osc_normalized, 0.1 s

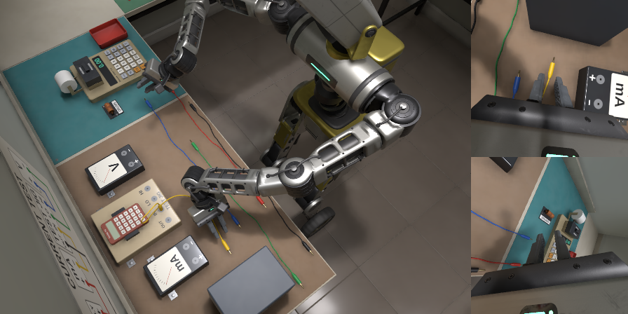R 474 -409 177, 55 -48 -69, 52 -45 73, 21. L 534 114 55, 1 58 -82, 100 -2 0, 21. Base. Camera 703 400 1182, -28 -37 -89, -81 59 1

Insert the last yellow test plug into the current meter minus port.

[0.000, 0.000, 0.000, 0.000, 0.000, 0.000, 0.62, 0.007, 0.067, -0.078, 0.008, 0.004, -0.036, 0.62, 0.000, 0.000, 0.000]
